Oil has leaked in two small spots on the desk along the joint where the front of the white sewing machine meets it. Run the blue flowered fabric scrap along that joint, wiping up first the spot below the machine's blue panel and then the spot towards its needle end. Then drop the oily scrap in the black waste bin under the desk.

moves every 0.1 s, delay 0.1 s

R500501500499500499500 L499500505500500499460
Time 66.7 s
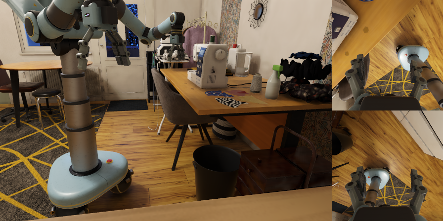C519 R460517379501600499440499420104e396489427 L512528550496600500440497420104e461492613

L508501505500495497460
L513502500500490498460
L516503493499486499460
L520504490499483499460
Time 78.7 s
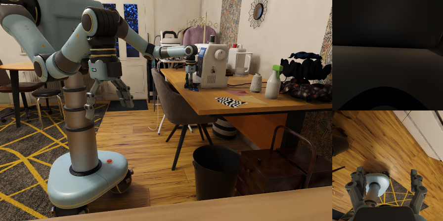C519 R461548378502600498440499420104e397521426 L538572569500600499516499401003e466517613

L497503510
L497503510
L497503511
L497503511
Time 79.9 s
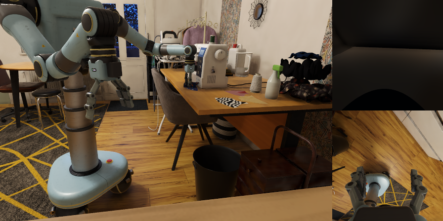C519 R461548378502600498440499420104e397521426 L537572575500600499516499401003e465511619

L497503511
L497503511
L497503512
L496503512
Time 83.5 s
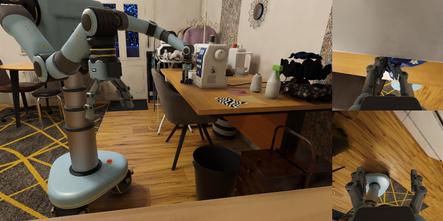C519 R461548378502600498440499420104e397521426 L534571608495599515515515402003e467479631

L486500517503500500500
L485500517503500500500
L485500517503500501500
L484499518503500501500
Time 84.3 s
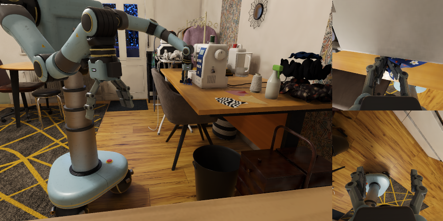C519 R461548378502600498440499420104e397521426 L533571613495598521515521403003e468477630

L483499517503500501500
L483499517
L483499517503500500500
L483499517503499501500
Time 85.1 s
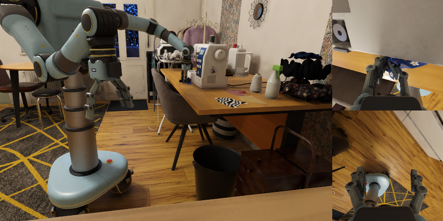C519 R461548378502600498440499420104e397521426 L532571617494596527515528405003e468476630

L483499517503500501500
L482498516
L482498516503500501500
L479505523504499503500
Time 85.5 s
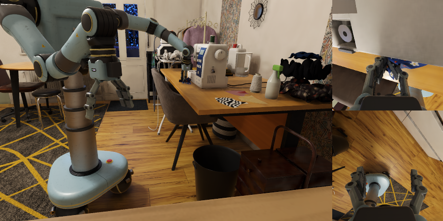C519 R461548378502600498440499420104e397521426 L532571620493595530514530406003e468475630

L482498515503499500500
R499499503500500500500 L483498514503500500500
L481504520503500503500
R499500502 L483497515502500501490
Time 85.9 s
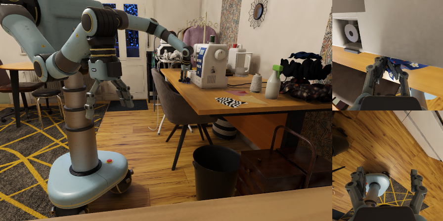C519 R461548378502600498440500420104e397521426 L532571622493594533515534407003e468475630

L484497514502500500500
L485497514503500499500
L480504520503499503500
L484497515502500500500
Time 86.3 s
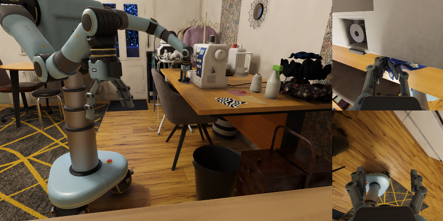C519 R461548378502600498440500420104e397521426 L531571625492593536515537408003e468476630

L485497512502500500500
L486497514
L484497513502500500500
L484497515
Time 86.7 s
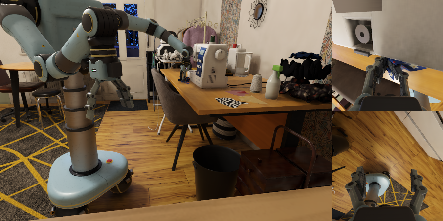C519 R461548378502600498440500420104e397521426 L531571627492592538514539409003e467476630

L484497512
L484497511501499501500
hold
hold
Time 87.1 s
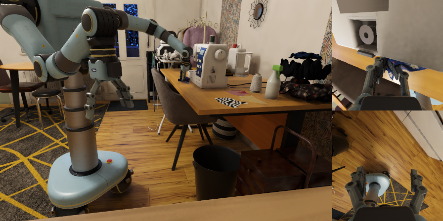C519 R461548378502600498440500420104e397521426 L531571628491591540515541410003e467477630

L485497509
hold
hold
L488498502497500500500
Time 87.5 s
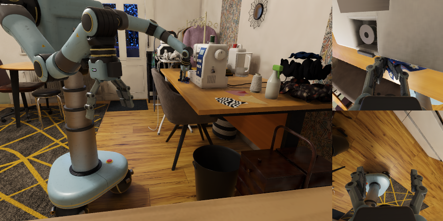C519 R461548378502600498440500420104e397521426 L531571629491591540514541410003e467477631

L490498495495500499500
L492499489492500498500
L494499487492501498500
R499501500 L494499488492501499500
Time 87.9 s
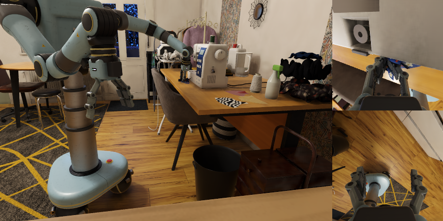C519 R461547379502600498440500420104e397521426 L531571625492593535515536408003e467478631

L493499490494501499500
L491500494495500499500
L491500494496500498500
R499500501 L492500495496500498500
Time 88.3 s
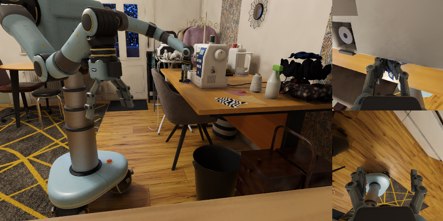C519 R461548378502600498440500420104e397521426 L533571619493596529515529406003e466481631

L492500494496500499500
L492500495496500499500
L493500494496500499500
L493500494496500499500
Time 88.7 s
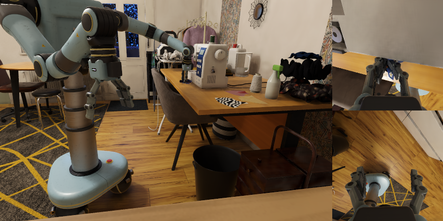C519 R461548378502600498440500420104e397521426 L533571615494597525515525404003e466483631

L493500494496500499500
L494500495497501498500
L494501495
L495501494498500498500
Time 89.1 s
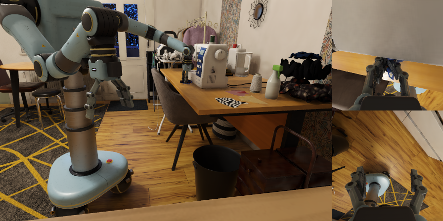C519 R461547378502600498440500420104e397521426 L534572610496598521515521404003e465485631

L495501493498500499500
L495501493498500499500
L495499492498500499500
L494494490
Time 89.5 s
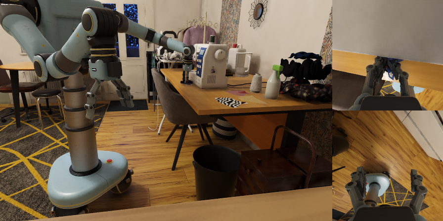C519 R461548378502600498440499420104e397521426 L535572606496598519515520403003e464490630

L492487488
L488477486502501499500
L485469485504502498500
R498500501 L484469479505505495500
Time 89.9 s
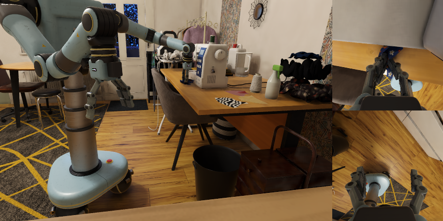C519 R461548378502600498440499420104e397521426 L533566598496598520515521403003e465491629

L485473475505507493500
L487479479504507492500
L490485488503505494500
L493492499
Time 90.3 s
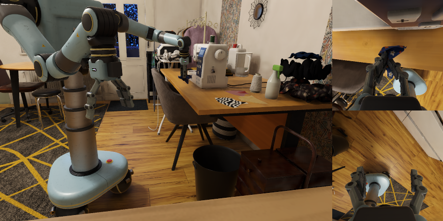C519 R461548378502600498440499420104e397521426 L529557586506596526508526404003e466488629

L494497505
hold
hold
hold
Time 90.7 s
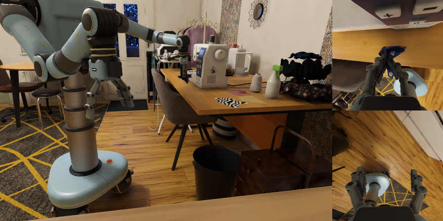C519 R461547378502600498440499420104e397521426 L529556584507596527507526404003e466491628

hold
hold
hold
hold
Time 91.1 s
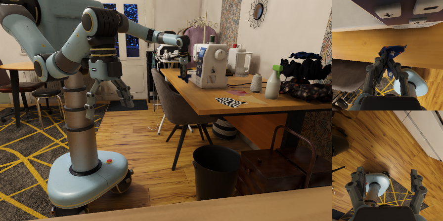C519 R461548378502600498440499420104e397521426 L529556584507596527507526404003e466491628

hold
hold
hold
hold
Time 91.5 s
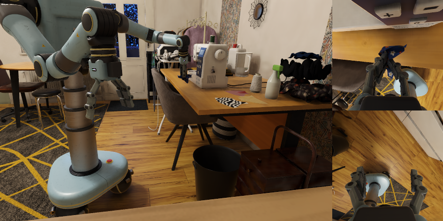C519 R461548378502600498440499420104e397521426 L529556584507596527507526404003e466491628

hold
L497504517499499500500
L499511526498497502500
L500518536497495504500
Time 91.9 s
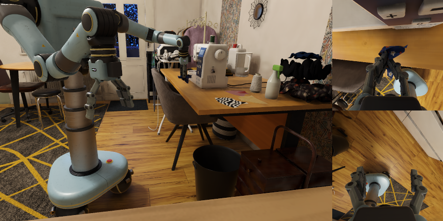C519 R461548378502600498440500420104e397521426 L529558586506596526508526404003e466490629

L500522540496493505500
L499522542496494504500
L496519541496496503500
L492515538497498501500
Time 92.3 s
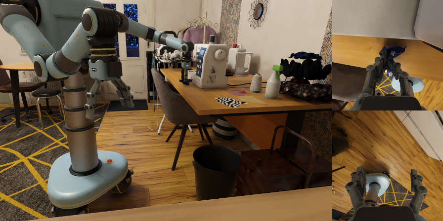C519 R461548378502600498440500420104e397521426 L532567598497598521514521403003e465488630

L489510534498499500500
L489505527499500500500
L490500520500500501500
L488500518501500501500
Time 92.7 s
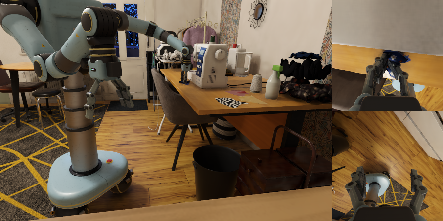C519 R460548378502600498440500420104e397521426 L532572607495598518515519403003e466480631

L489501516503500500500
L488502516504500500500
L488502515503499501500
L487502519504500501500
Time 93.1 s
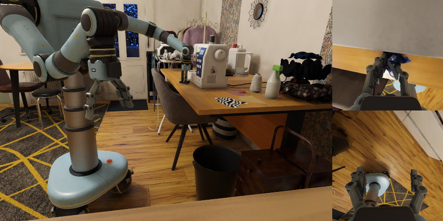C519 R460548378502600498440500420104e397521426 L532572609494598521515522404003e466481631

L488504517503500501500
L486496507502498498500
L487503519504499501500
L486497511502499499500
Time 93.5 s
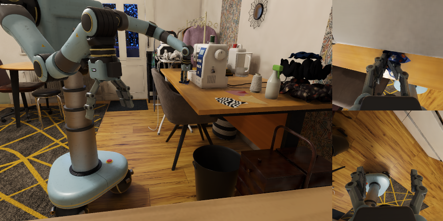C519 R461548378502600498440500420104e397521426 L531571611494597524517525404003e466480631

L486503523503500502500
R499500502 L487497513503499499500
R499500502 L486503523503500502500
L487505518504502502500
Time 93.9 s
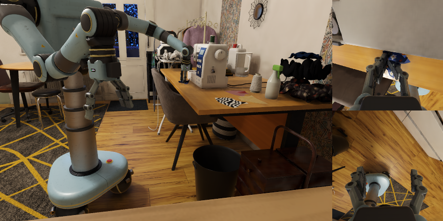C519 R460548378502600498440500420104e397521426 L531571614494596527517528406003e466479631

L486498510502499499500
L486505516503500501500
L488498517502497498500
L485505523503500502500
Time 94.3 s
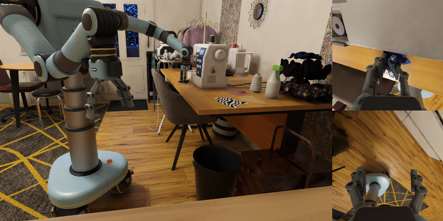C519 R461548378502600498440500420104e397521426 L531571617493595530516531406003e466480631

L487498521504498499500
R499500502 L483505523503500503500
L486498517503498499500
L482505518502501503500
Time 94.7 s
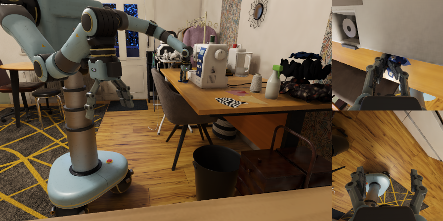C519 R461548378502600498440500420104e397521426 L531571621492594534517535408003e467479631

L487498519503498499500
L485505514500501502500
L490499500498500498500
L488505496496503502500
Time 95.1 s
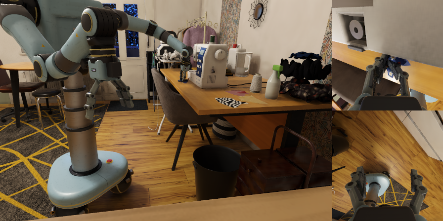C519 R461548378502600498440500420104e397521426 L531571624492593536517537409003e467478631

L492498487494501498500
R499500501 L492504501495501501500
R499500501 L496496495495500497500
R499500502 L491501509496501501500
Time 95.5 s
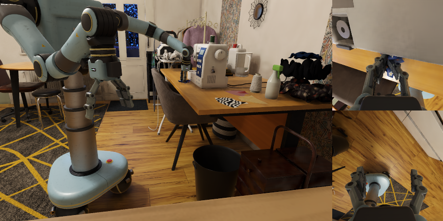C519 R460548378502600498440500420104e397521426 L531571619492595531516531406003e466481631

L490500511498501500500
L489499508497500500500
L490499502497500499500
L492499499496500499500
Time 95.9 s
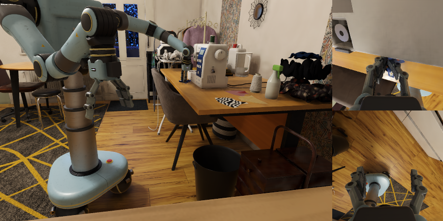C519 R461547378502600498440500420104e397521426 L532571618493596527515528405003e467479631

L492500497496500499500
R499501501 L492500496496501499500
L493500496496501498500
L493500496
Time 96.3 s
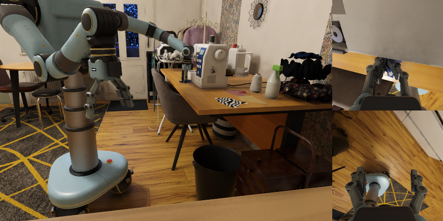C519 R461547378502600498440500420104e397521426 L533571615494597523515524404003e466481631

L494500495497500499500
R499500501 L494499493496500499500
L494496491
L492487489501500499500
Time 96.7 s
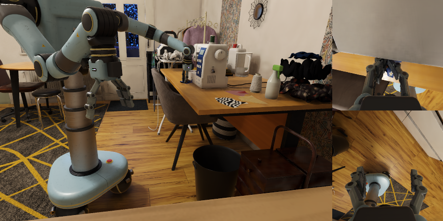C519 R461547378502600498440499420104e397521426 L534571611495598520516520403003e465484631

L489476485505501499500
L487469480507502498500
R497501501 L485470475506504496500
R498501501 L485475469503506494500
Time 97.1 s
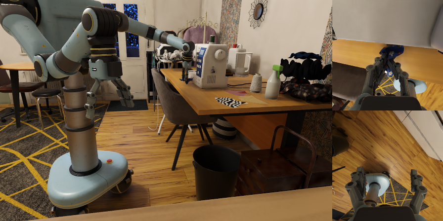C519 R461547378502600498440499420104e397521426 L533564601497597526514526404003e466485630

L486479468501507493500
L487484475500506494500
L490489485499504495500
L493494497
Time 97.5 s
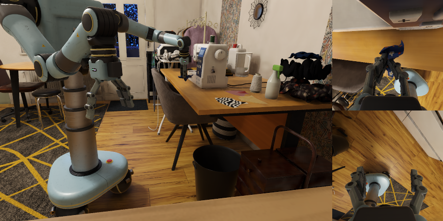C519 R461548378502600498440499420104e397521426 L529557586506596528508527404003e466488629

L494497505500501498500
hold
hold
hold
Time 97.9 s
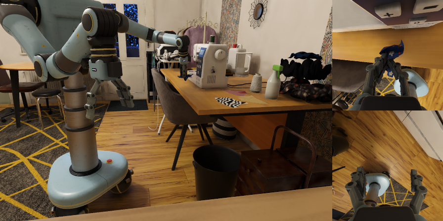C519 R461548378502600498440499420104e397521426 L529556584508596527507527404003e466490629

hold
hold
hold
hold
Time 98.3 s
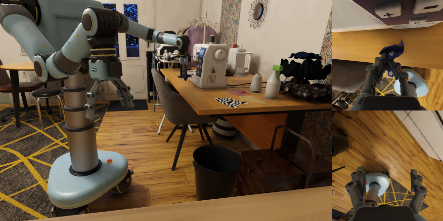C519 R461548378502600498440499420104e397521426 L529556584508596527507527404003e466490629

hold
hold
hold
hold
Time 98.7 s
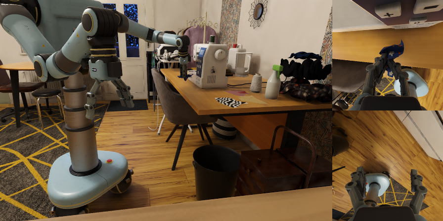C519 R461548378502600498440499420104e397521426 L529556584508596527507527404003e466490629

hold
hold
hold
hold
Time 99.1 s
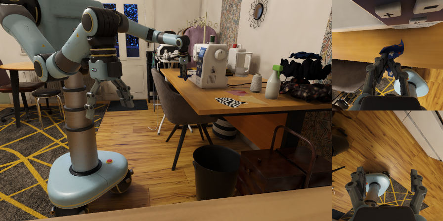C519 R461548378502600498440499420104e397521426 L529556584508596527507527404003e466490629

L490498500499502497500
L485497490498504494500
L478496476496507491500
L473496467494509489500
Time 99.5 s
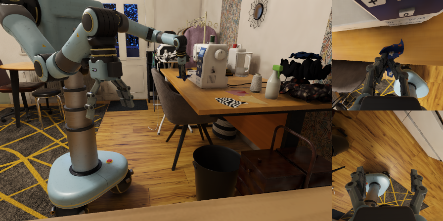C519 R461548378502600498440499420104e397521426 L526556579513596525504525403003e466489629

L470496460493511487500
L470498457492511487500
L472503454491512486500
L474510453490512486500
